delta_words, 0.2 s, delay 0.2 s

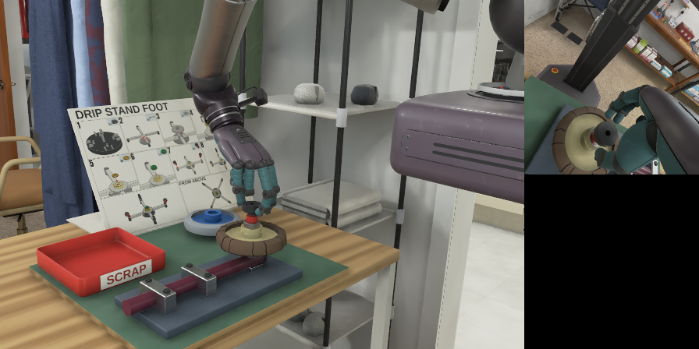R -8 296 891, 0 100 1, 65 0 -76, 45, tips 15 17 124, 23 76 125, 6 77 125, -10 40 66, -22 39 60. Camera 447, 1 26 96, 100 -3 0

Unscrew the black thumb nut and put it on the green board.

R down 2 away 2 ccw 1 close 10t500505500i500496500m500495500r500500500l501500499
